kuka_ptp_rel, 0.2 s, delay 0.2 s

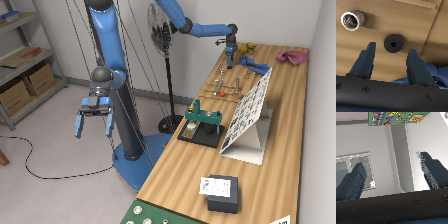R joints 63 -6 131 -8 -61 7, 279 -656 1168, 31 -85 -42, 94 34 0, 94. L joints 39 24 58 0 -81 -39, 460 522 849, 0 0 -100, 1 100 0, 54. Torso joints 809. Base. Camera 802 -1102 1717, -37 70 -61, 91 40 -10

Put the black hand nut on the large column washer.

R: PTP_REL {A1 -0.02, A2 0.04, A3 -0.06, A4 -0.02, A5 0.01, A6 0.01}
L: PTP_REL {A1 0.15, A2 1.48, A3 -4.22, A4 0.08, A5 2.24, A6 -0.17}
